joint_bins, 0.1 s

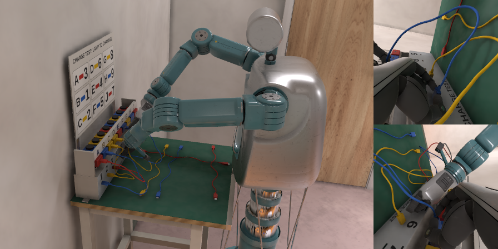R joints 113 22 -137 91 37 -1 22, 587 -56 142, 59 3 -80, -5 100 0, 1, tips 18 35 105, 19 57 107, 6 44 73. L joints 95 11 -133 69 48 5 10, 604 -2 50, 56 -9 -82, 5 100 -7, 3, tips 16 -34 107, 18 -59 108, 6 -45 63. Torso joints 318. Base. Camera 155 1277 847, 13 -89 -43, -98 -17 5

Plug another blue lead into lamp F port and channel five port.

128 128 128 128 128 128 128 4 128 128 128 128 128 128 128 128 128 128 128 128 128 128 128 128 0 128 128 128 128 128 128 128 128 128 128 128 128 128
